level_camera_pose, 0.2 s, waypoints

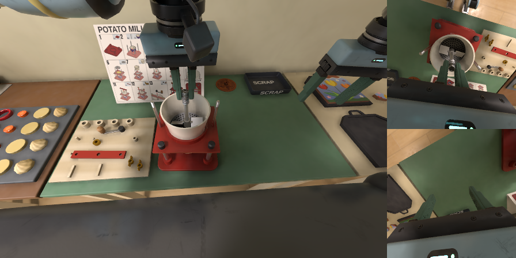R 326 228 248, 1 100 0, -99 1 11, 81. L -19 194 226, 1 100 -1, -100 1 -7, 16. Base. Head -4 56. Camera 451, 0 83 55, 100 0 0
R582557312501600500401501511081 L495549306501600499400501493016 B500500500 E500500

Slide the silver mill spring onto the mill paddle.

L495556306501600499400501493000 E500499
